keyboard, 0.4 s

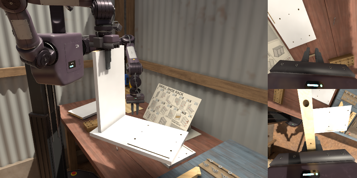R -112 158 778, 1 100 3, 87 1 -50, 16. L 10 536 1157, 0 100 0, -99 0 -13, 18. Base. Camera 711, 0 31 95, 100 -1 0

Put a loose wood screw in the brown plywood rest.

R> s1 x16 L> a62 f59 s72 q1
